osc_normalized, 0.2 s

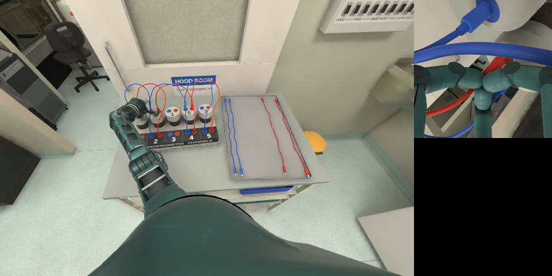R 758 261 990, 72 18 -66, -52 77 -36, 2, tips 0 -8 138, 8 5 132, -9 5 138. Base. Head -8 54. Camera 99 -11 1571, 58 -8 -81, -14 -99 0

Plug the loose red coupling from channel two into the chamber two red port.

[-0.001, -0.003, -0.025, -0.017, 0.051, -0.011, 1.00, 0.000, 0.006, -0.007, 0.000, 0.000, 0.000, 0.000, 0.000, 0.000, 0.000, 0.000, 0.000, 0.000, 0.000]
